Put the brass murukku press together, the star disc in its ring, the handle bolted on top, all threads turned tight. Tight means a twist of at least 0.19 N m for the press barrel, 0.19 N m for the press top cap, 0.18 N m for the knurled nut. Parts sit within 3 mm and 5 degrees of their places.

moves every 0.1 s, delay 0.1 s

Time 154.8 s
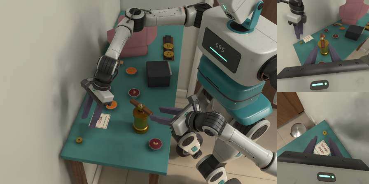C546 R449732429467591475441500581050e499666516 L520713431436550559568500573047e628706365

R483533492
R490523494 L500500500
R496511497
hold
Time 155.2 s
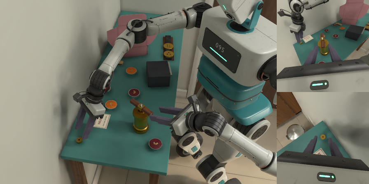C546 R444742427466591476442500581050e501672510 L520713431436550559568500573047e628706365

hold
hold
hold
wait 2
R497508499 L493505506500501500500
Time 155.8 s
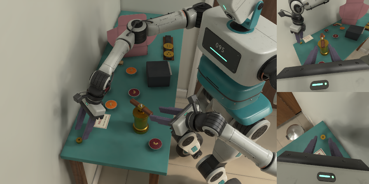C546 R444742427465591475442500581050e501672510 L520713431436550559568500573047e628706365

R494516497 L487510511
R494518496 L485512513
R495515496 L487511512
R496512496 L490509510
